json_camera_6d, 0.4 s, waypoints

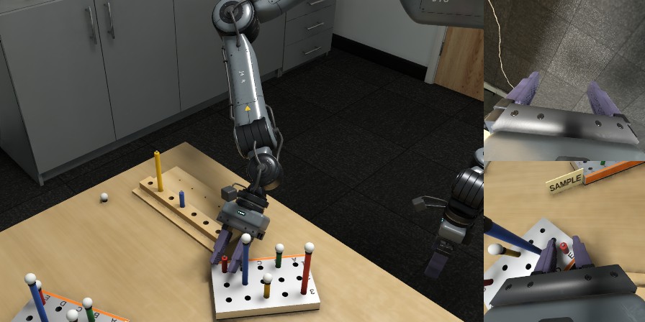R -36 211 1067, -41 90 -11, -84 -33 43, 33. L 455 230 1205, -17 82 54, 45 -42 79, 94. Base. Camera 1594, 1 -81 -59
{"right": {"position": [-0.036, 0.211, 1.067], "rotation": [-0.351, -0.270, -0.896, -0.841, -0.330, 0.429], "gripper": 0.033}, "left": {"position": [0.455, 0.230, 1.205], "rotation": [-0.877, -0.378, 0.297, 0.450, -0.424, 0.786], "gripper": 0.094}, "base": [0.000, 0.000, 0.000]}

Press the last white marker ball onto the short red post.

{"right": {"position": [-0.034, 0.095, 1.036], "rotation": [-0.390, -0.301, -0.870, -0.793, -0.370, 0.483], "gripper": 0.036}, "left": {"position": [0.455, 0.230, 1.205], "rotation": [-0.877, -0.378, 0.297, 0.450, -0.424, 0.786], "gripper": 0.094}, "base": [0.000, 0.000, 0.000]}
